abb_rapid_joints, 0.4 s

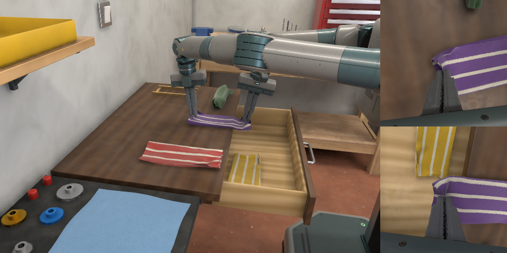R joints 82 21 -84 121 -105 98 8, 507 -29 836, 17 0 -99, 99 0 17, 3. L joints 95 -1 -107 49 111 -86 -43, 712 -29 838, -14 0 -99, -99 1 14, 3. Torso joints 595. Base. Camera 492 1058 1333, 19 -88 -45, -98 -21 1
T_ROB_R: MoveAbsJ [81.9,21.3,-83.6,120.9,-104.9,98.2,7.9], vmax, fine, tool0;
T_ROB_R: g_MoveTo 3.0;
T_ROB_L: MoveAbsJ [95.4,-1.2,-106.7,49.1,111.0,-86.3,-42.7], vmax, fine, tool0;
T_ROB_L: g_MoveTo 2.6;
Set_torso [595.2];
Set_base [0.0,0.0,0.0];

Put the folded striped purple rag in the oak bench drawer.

T_ROB_R: MoveAbsJ [83.1,21.2,-82.6,121.3,-103.2,99.0,8.3], vmax, fine, tool0;
T_ROB_R: g_MoveTo 1.2;
T_ROB_L: MoveAbsJ [96.4,-1.1,-106.1,49.4,111.3,-87.4,-42.5], vmax, fine, tool0;
T_ROB_L: g_MoveTo 1.8;
Set_base [0.2,-0.2,0.0];
